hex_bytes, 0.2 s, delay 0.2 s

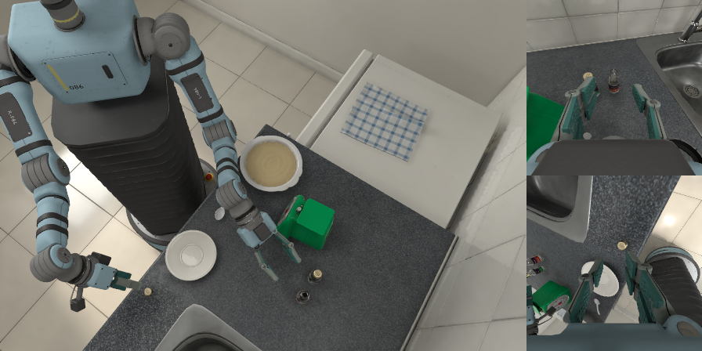R -341 990 148, 40 91 -4, -87 40 29, 36. L 57 975 191, 57 50 -65, -75 -1 -66, 60. Camera 1106, 1 91 42, 100 -1 0

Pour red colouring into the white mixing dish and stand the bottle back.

800800800800800800B23800800800800800800805
